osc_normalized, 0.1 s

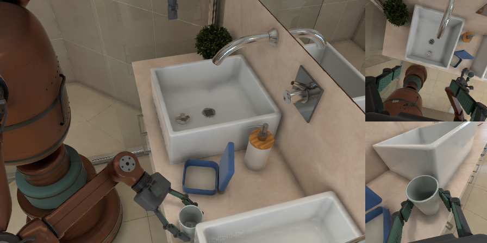R 536 -550 891, 61 -55 -57, -67 -74 0, 76. L 582 -89 1341, 0 0 -100, 0 -100 0, 138. Camera 426 -911 1749, 16 66 -73, 97 -24 0

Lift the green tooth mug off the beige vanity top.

[0.000, 0.000, 0.000, 0.000, 0.000, 0.000, 0.20, 0.000, 0.000, 0.000, 0.000, 0.000, 0.000, -1.00]
